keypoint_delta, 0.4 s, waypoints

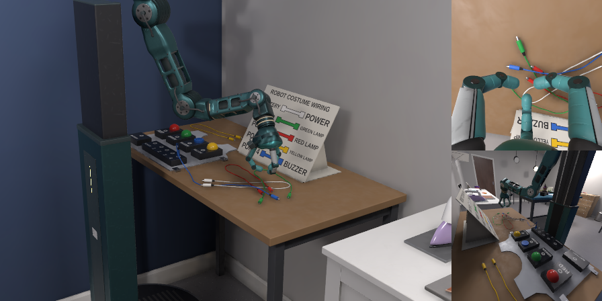R 142 734 1903, 1 100 0, -36 1 93, 27, tips 0 -23 137, 19 11 137, -19 11 137. Base. Camera 825, 0 33 94, 100 0 0

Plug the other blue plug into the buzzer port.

R502504533524478445525502432t500502500i499500499m502500500
